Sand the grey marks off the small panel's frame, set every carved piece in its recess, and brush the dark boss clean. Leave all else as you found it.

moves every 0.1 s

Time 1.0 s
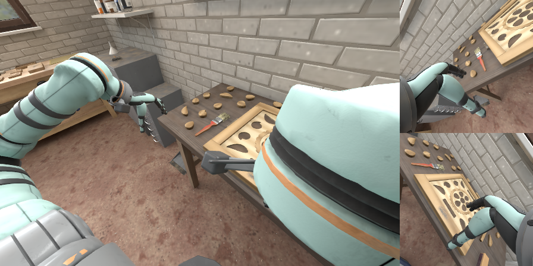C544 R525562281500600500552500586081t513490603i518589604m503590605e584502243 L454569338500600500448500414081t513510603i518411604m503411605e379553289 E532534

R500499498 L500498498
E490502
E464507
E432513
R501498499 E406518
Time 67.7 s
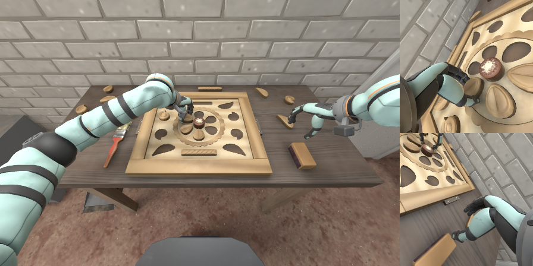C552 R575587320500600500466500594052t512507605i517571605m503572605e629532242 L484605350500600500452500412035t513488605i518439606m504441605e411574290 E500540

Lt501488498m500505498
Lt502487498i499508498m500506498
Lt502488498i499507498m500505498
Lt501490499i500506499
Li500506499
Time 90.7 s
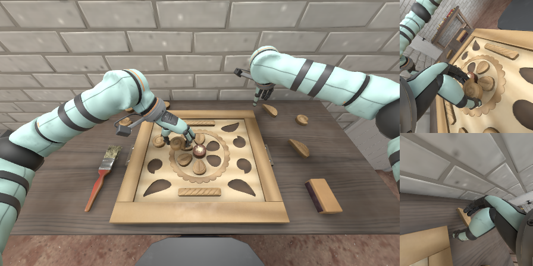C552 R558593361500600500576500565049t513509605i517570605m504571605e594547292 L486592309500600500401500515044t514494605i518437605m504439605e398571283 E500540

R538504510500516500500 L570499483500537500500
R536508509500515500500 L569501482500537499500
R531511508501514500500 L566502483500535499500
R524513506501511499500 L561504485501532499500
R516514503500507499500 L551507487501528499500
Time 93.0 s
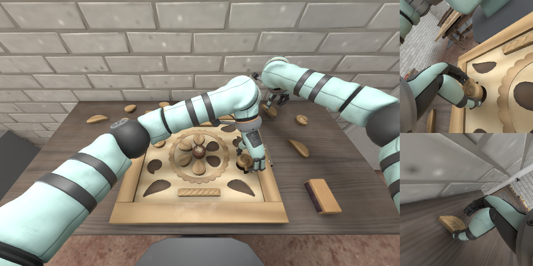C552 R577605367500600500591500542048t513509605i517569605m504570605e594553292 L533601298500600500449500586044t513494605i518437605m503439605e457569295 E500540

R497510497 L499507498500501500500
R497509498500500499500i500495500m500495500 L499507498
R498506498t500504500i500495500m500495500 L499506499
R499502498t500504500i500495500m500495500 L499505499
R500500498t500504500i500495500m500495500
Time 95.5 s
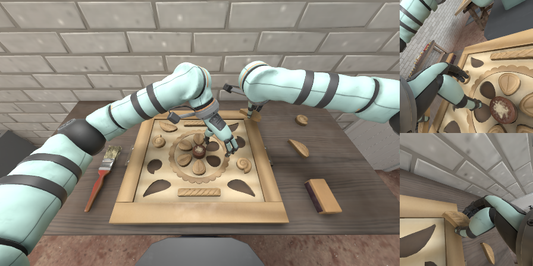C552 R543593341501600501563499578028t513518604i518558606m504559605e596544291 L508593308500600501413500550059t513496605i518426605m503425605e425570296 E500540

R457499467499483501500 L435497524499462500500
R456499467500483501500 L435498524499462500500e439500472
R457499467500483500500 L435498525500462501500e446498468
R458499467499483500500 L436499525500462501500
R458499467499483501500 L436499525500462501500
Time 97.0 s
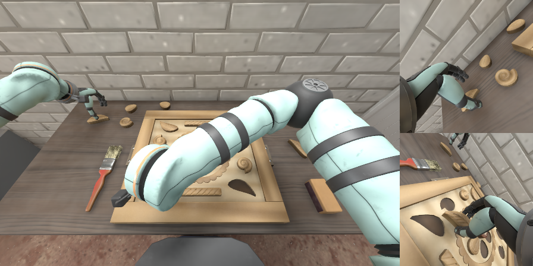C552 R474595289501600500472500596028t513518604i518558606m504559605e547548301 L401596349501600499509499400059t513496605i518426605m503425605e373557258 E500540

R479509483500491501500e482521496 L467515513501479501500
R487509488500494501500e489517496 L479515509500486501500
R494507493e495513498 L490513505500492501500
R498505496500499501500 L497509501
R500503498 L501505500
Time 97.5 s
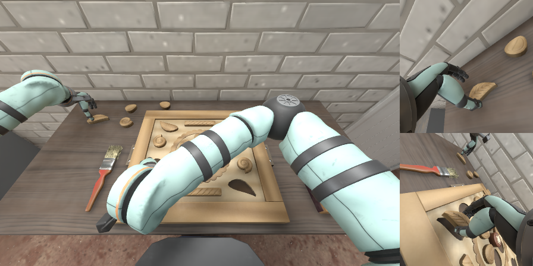C552 R467600283500600500463500593028t514518605i517558606m504559605e540555299 L390603353500600500533500406059t513496605i518426605m503425605e374560260 E500540

hold
R501499499500500500500
R501498499
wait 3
R502499499 L502498499
R503499499 L503498499
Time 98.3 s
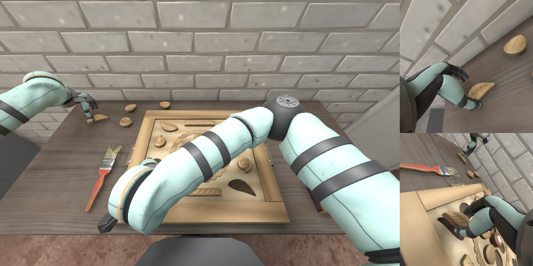C552 R467600283500600500463500593028t514518605i517558606m504559605e540556299 L390604353500600500532500405059t513496605i518426605m503425605e375561260 E500540

hold
R502498499t500515497i500490497m500496499
hold
hold
R501502498 L501500498t499496500i500504500m501504500
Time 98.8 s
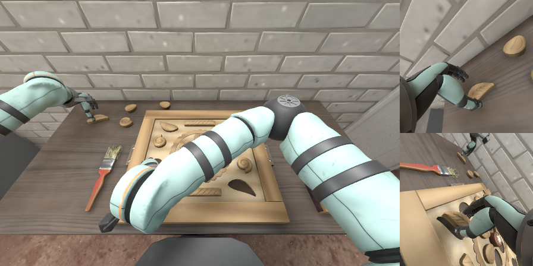C552 R468601283500600500463500593028t513518605i518558605m504559605e541556300 L390604353500600500532500405058t513496605i518426605m503425605e375561260 E500540

R501506497 L501503498500501500500t499495500i500505500m501505500
R502507497 L501506498i500505500m500505500
R502507498 L500507499t500496500i500505500m500505500
R501506499 L501507499t500496500i500505500m500505500
R501505499 L501506499t500496500i500505500m500505500
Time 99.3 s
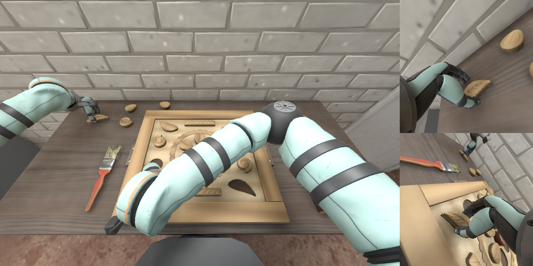C552 R468605283500600500463500593028t513518605i518558605m504559605e541559299 L390608353500600500532500405044t513490605i518434605m504433605e375563260 E500540

R501503499 L501504499t500496500i500505500m500505500
L501502499t500496500i500505500m500505500
R501500499 Lt500496500i500505500m500505500
L501499499t500496500i500505500m500505500
Lt500496500i500505500m500505500
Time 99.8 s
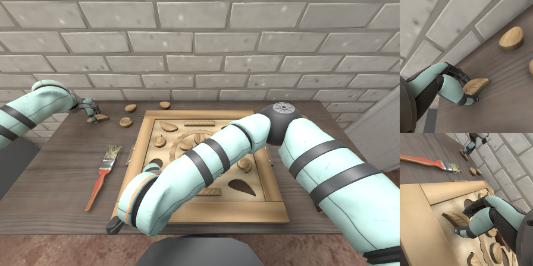C552 R468606283500600500463500593028t513518605i518558605m504559605e541560299 L390610353500600500532500405032t513485605i518441605m504441606e375564260 E500540

Lt500495500i500505500m500505500
Lt500497499i500502499m500501499
Lt501491499i500504499m500502499
Rt501511498i499493498m500497499 L501498499t501486497i500507498m500503498
R501499499t500504500i500498500m500499500 L501495499t501486497i500508498m500504498
Rt500499500i500501500m500501500 L501491499t501485497i499510498m500506499
R501498499t500499500i500501500m500501500 L502484498t501486497
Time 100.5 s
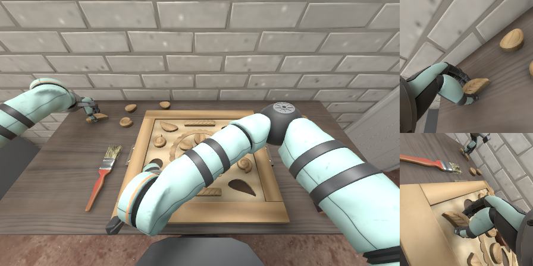C552 R468606283500600500463500593031t513516605i518559606m503560605e541559299 L391608353500600500532500405028t513483604i518442605m503442605e375563260 E500540

R501497499t500498500i500502500m500502500 L505477497
R501495499t500498500i500502500m500503500 L512473493500502500500m500506498
R502493499t500495500i500506500m500506500 L520472489500503500500
R504489500t500491500i500511500m500510500 L531475484500504500500
R508484502t500490500i500512500m500511500 L540481479500506500500
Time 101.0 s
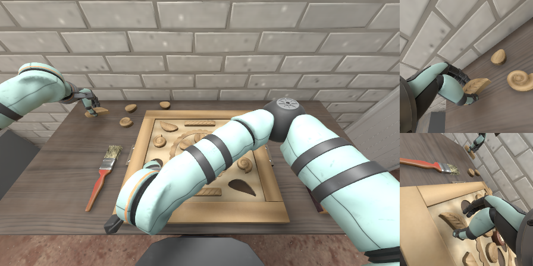C552 R469602283500600500463500593046t512509605i518568606m503568606e542557300 L402595348500600500526501404028t513483604i517442606m503442606e373557259 E500540

R517481506500499500500 L547487475500507500500
R527480512500498500500e533496505 L552491473499507500500
R540482519500498500500e550503503 L554495473499507500500
R551486525500497500500e564508498 L554498473499508499500
R558491528500496500500e574513490 L555499472499508499500
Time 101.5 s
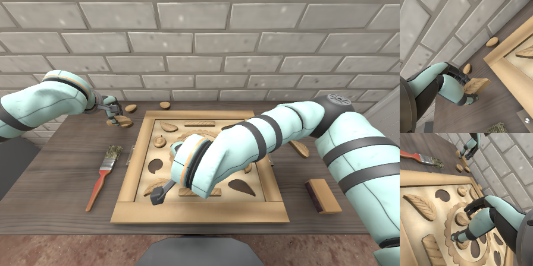C552 R489594294499600500458500591057t512504605i518574606m503574606e564556301 L430593334500600500513500401028t513483604i517443606m503442606e375556262 E500540

R562494530500496499500e578517480 L554499472500508500500
R564496531500497499500 L554498472500508500500
R564498531501497499500 L554498471499507499500
R563500530501496499500 L554499472499507499500t500486497
R563499531500496499500 L553499473500508500500
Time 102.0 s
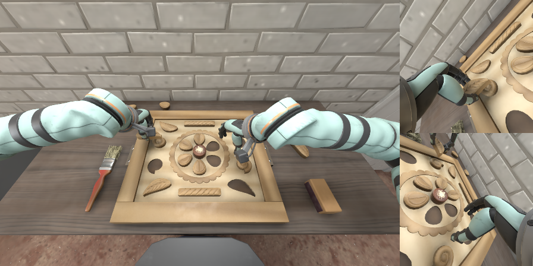C552 R524593312500600500452500588058t512504605i518574606m503574606e605562284 L459593319500600500498500400028t513483604i517443606m503442606e385559276 E500540

R564499532500496500500e545499453 L553499472500508500500
R564499531501496500500e536497456 L553498472499508500500
R563499531501496499500e527492464 L552498472499508500500
R563498531501496499500e518492472 L552498473500507499500
R562498531501496499500 L552498473500507499500
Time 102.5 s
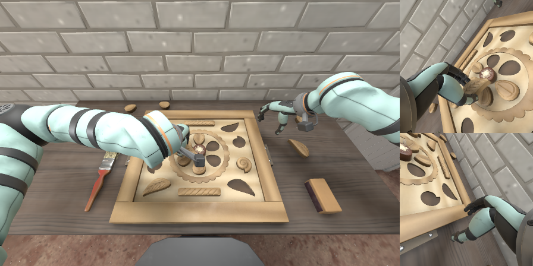C552 R559592330499600500445500584058t512504605i518574606m503574606e624558261 L489592304500600501484501401028t513483604i517443606m503442606e409557294 E500540

R562499530500496499500 L552499472499508500500e556496518
R561501530500496499500 L551500472499508500500e556499513
R559503529501496499500 L550501472500507499500e556500508
R554507527501496499500 L547504474500507499500e552504503
R547510524501496499500 L543505476500507499500e546507498
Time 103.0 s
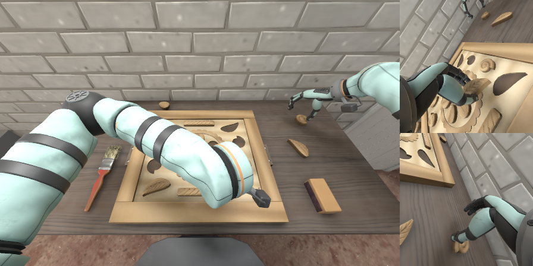C552 R592595347499600500439499579058t512504605i518574606m503574606e625559259 L517594290499600500470500405028t513483604i517443606m503442606e441554300 E500540

R536513519500497499500 L535507480500506499500e536511495
R526514514500498498500 L526509485500504499500e526514495
R516514508 L517508490499503499500
R507512504500499499500 L509507494
R501508502 L503504497
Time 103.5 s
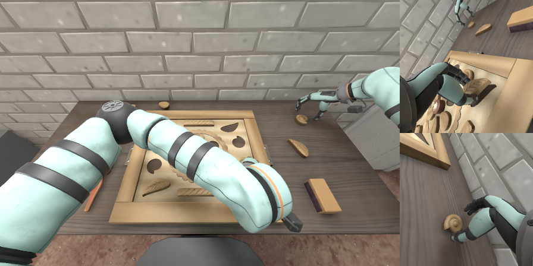C552 R604603353499600500437500578058t512504605i518574606m503574606e621565264 L529599284499600499465499407028t513483604i517443606m503442606e455558298 E500540

R499504500 L499502498500500499500
L499500499
R498499498
Lt499486497
hold
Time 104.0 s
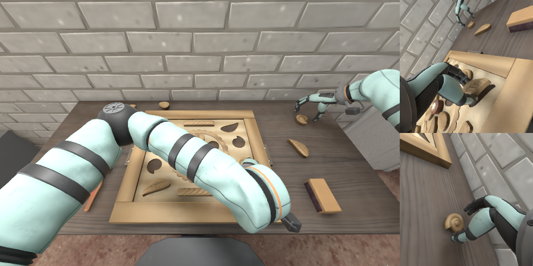C552 R604604353500600500437500578058t512504605i518574606m503574606e621566264 L529600284500600500465499407028t512483604i517443606m503442606e455560298 E500540

hold
hold
R498498499 L498499499
R497497499 L496499499
R497497499
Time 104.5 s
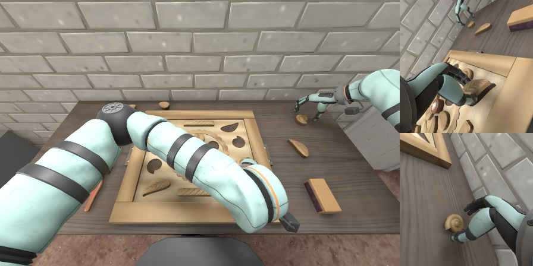C552 R603604353500600500437500578058t512504605i518574606m503574606e621566264 L528600284500600500465499407028t511483604i517443606m503442606e455560298 E500540

hold
hold
R498504499500499500500t500499500m500499500 L500502498501499500500
R497509499501498500500t500503500i500496500m500495500 L500506498501497500500t502486497m501506498
R497509499 L500507498
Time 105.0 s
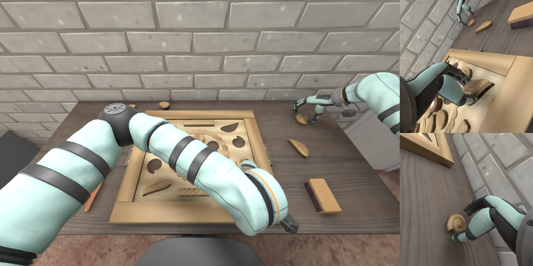C552 R603607354500600500436500577055t512505605i518572606m503571606e620567264 L528602284499600500467500406028t511483604i517443606m503442606e455560298 E500540

R497508499i500496500m500495500 L499507498500499500500
R498506499t500503500i500496500m500495500 L499506499
R499503499t500503500i500496500m500495500 L499504499
R499500499i500495500m500494500 L499502499
Rt500503500i500495500m500494500 L499501499
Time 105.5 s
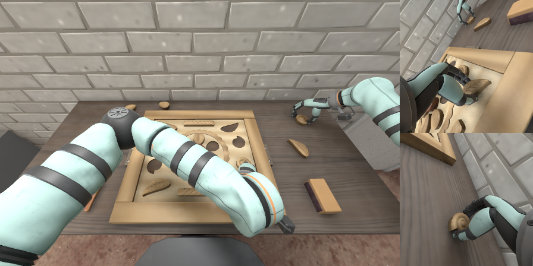C552 R602610354500600500436500576043t513509605i518566606m503564606e620569264 L528606284499600500467500405028t512483604i517443606m504442606e456562298 E500540

Rt500503500i500495500m500494500
Rt500504500i500494500m500494500
Rt500499500i500494500m500499500
Ri500494500
Rt500504499i500498499m500497499 Lt501489498i500507498m500504498
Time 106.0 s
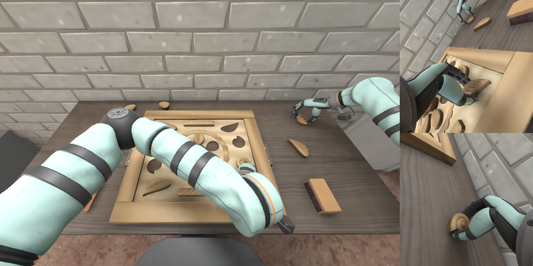C552 R602610354500600500436499576039t513508605i518559606m503560606e620569264 L528606284500600500467500405028t512483604i517443606m504442606e456563298 E500540

Rt501512499i500496499m500495499 Lt500496500i500502500m500501500
Rt501514499i500496499 L499498499t500501500i500499500m500499500
R499495499t501511499i500495499m500496499 L499497499t500501500i500498500m500499500
R499491499t500512498i500493498m500495498 L499497499t500501500i500498500m500498500
R499484499m500494498 L499495498t500502500i500498500m500497500
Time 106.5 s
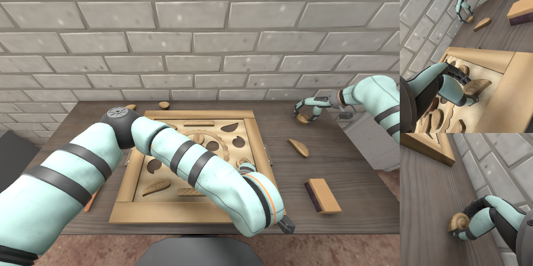C552 R602608354500600500436500577036t513511604i518559605m503559605e620568264 L528605284499600500467500405033t512486605i517441606m504440606e455562298 E500540

R498478498 L499493499t500505500i500493500m500493500
R498474497i499493499 L497489500t501510500i500488500m500489500
R498472497t501513499 L494484501500501500500t501514500i500484500m500485500e493496502
R497475496 L488481505500504500500i500487500m500487500
R496480495i500492498 L481481510500508500500t500506499
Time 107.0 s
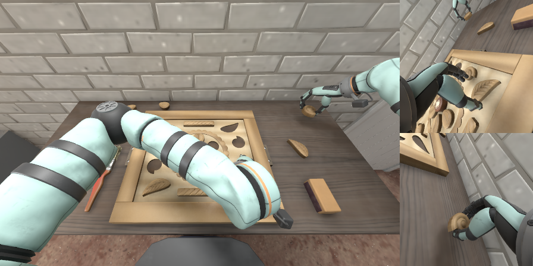C552 R602596353500600501436499576036t513511604i518559606m503558605e621562264 L524598286499600500463500407064t512499605i518423606m503423606e452559299 E500540

R495486495t501514498 L473483515500511500500
R494491495 L466486519500514500500
R495495494i499492498 L462490522500515500500e443526493
R495497493m501494498 L460494523500516500500t500500501
R495498494t501515498 L460497522500516500500
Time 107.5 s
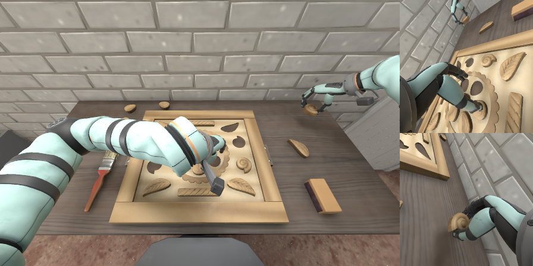C552 R600592350500600501436499577036t513511604i518559605m503558605e623560262 L505593297500600500439500421067t512500604i518422606m503421606e424569296 E500540

R495499494499499500500 L461498522500516500500
R495499493i500491498 L460499523500517501500e455517475
R495498493500500500500t501516498 L459499524501517501500
R495498494 L459499524501517500500
R495498494 L458499524500518500500
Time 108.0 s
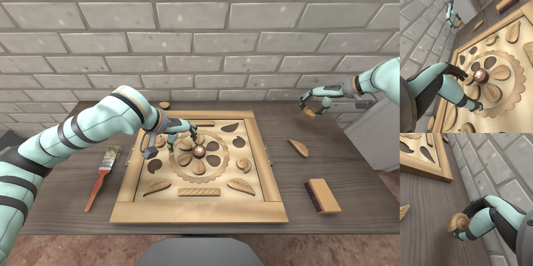C552 R597593347500600500435500576035t513511604i518559605m504558605e625560260 L483593311501600500417500445066t512500605i518422606m503421606e399576282 E500540

R495498494 L455499526500519501500e476504480
R495498493 L453499527501519501500e482503483
R495499493 L451499529501520500500e487499488
R494498493 L450499530501521500500e492496495
R495498494 L448499530501522501500e497493502
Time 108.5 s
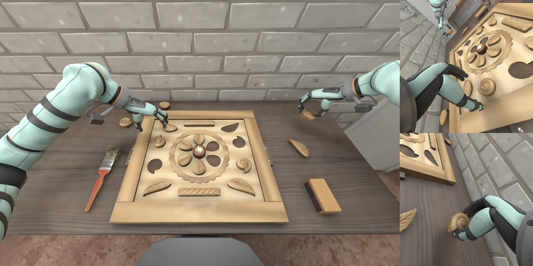C552 R595593344500600500435500576035t513511604i518559605m504558605e626558257 L456593327501600500402501480066t512500605i518422606m503421606e389576274 E500540

R495498494 L448499531501522501500e503489508
R495498493 L451501530501521501500e508487513
R495499493 L455504526501520502500
R495499493 L461507522501517502500
R495498493 L466509520501514502500
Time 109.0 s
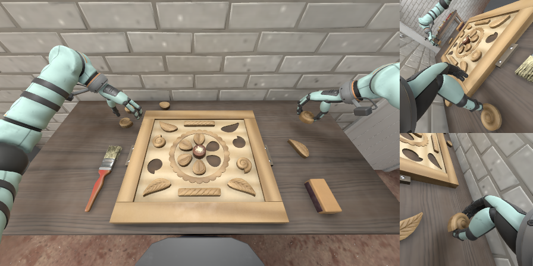C552 R592593341500600500435500576035t513511604i518559605m504558605e627558254 L430595342502600500401502516066t512500605i518422606m503421606e392570279 E500540

R495498493 L474512516500512502500
R495498494 L481514511500509502500
R496498495 L488515506501505502500
R497498495 L493512503501503502500
R498498496 L498508500
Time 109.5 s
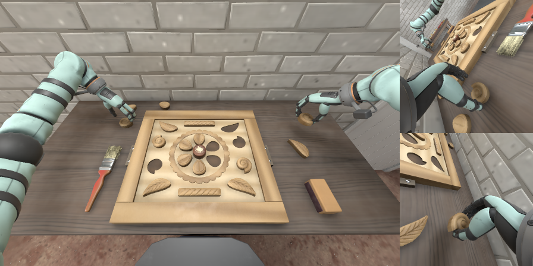C552 R590593338500600500435500576035t513511604i518559605m504558605e628556253 L422603347501600500404501528066t512500605i518422606m503421606e398568285 E500540

L500504499
R499499498 L500502499
hold
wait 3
R500498499
R501498499 L501498498
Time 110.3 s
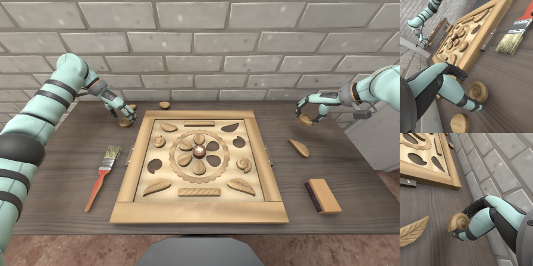C552 R590593338500600500435500576035t513511604i518559605m504558605e628556252 L422604347500600500404500528066t512500605i518422606m503421606e398569285 E500540

hold
hold
hold
L500503498500504500500t500497500i500503500m500504500
L500508498500507500500
